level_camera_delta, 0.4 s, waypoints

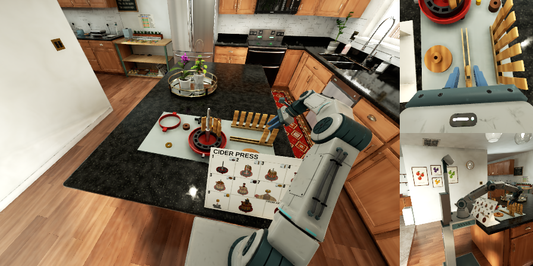R 413 541 620, -50 86 12, 23 -1 97, 34. Base. Head 11 44. Camera 714, 0 69 72, 100 0 0

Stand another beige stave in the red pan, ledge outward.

R498534504500499500500 B500500500
